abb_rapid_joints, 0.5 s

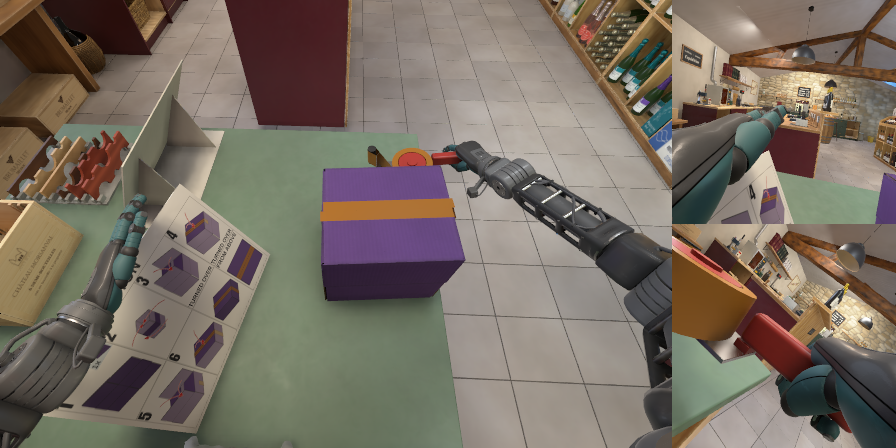R joints 25 63 -37 68 48 -12 17, 633 -608 88, 40 -15 -90, 91 -6 41, 0, tips 32 78 87, 21 98 125, 6 44 80, -8 22 67. L joints 43 65 -60 119 15 -14 99, 557 128 285, 29 -77 -57, -90 -2 -43, 29, tips 55 -104 74, 27 -143 96, 5 -153 102, -18 -144 98. Torso joints 362. Base. Head -25 58. Camera 222 -29 752, 48 -22 -85, -42 -91 0
T_ROB_R: MoveAbsJ [24.7,63.1,-36.9,67.9,47.9,-12.1,17.1], vmax, fine, tool0;
T_ROB_R: g_MoveTo 0.0;
T_ROB_R: Set_thumb [32.4,77.5,87.0];
T_ROB_R: Set_index [21.1,97.6,125.2];
T_ROB_R: Set_middle [5.9,44.3,80.2];
T_ROB_R: Set_ring [-7.7,21.8,67.1];
T_ROB_L: MoveAbsJ [43.4,65.2,-59.8,119.0,15.3,-14.1,99.2], vmax, fine, tool0;
T_ROB_L: g_MoveTo 29.1;
T_ROB_L: Set_thumb [55.3,-104.1,74.5];
T_ROB_L: Set_index [26.8,-143.2,96.5];
T_ROB_L: Set_middle [4.5,-153.0,102.0];
T_ROB_L: Set_ring [-17.8,-144.5,97.6];
Set_torso [362.0];
Set_base [0.0,0.0,0.0];
Set_head [-25.0,58.1];

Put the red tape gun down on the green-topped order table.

T_ROB_R: MoveAbsJ [29.9,58.3,-50.8,54.3,61.4,-2.8,14.0], vmax, fine, tool0;
T_ROB_R: Set_thumb [30.4,90.8,65.1];
T_ROB_R: Set_index [21.2,95.8,125.7];
T_ROB_R: Set_middle [6.0,44.0,76.9];
T_ROB_R: Set_ring [-7.7,21.7,63.9];
T_ROB_L: MoveAbsJ [43.4,65.1,-59.8,118.9,15.2,-14.1,99.2], vmax, fine, tool0;
T_ROB_L: g_MoveTo 28.9;
T_ROB_L: Set_thumb [55.3,-104.3,74.6];
T_ROB_L: Set_ring [-17.2,-144.4,97.9];
Set_base [0.0,0.1,0.0];
